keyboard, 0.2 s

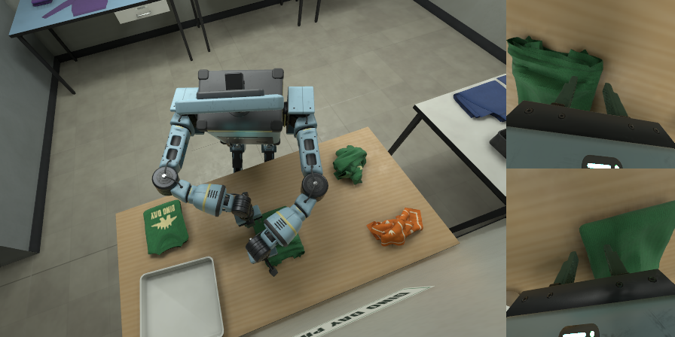R -76 1072 308, 16 99 -5, 94 -14 32, 49. L -20 1076 163, 12 99 4, -94 13 -31, 48. Base. Camera 1131, -6 87 49, 100 7 0

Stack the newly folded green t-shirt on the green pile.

R> d1 f1 w1 L> f1 q1
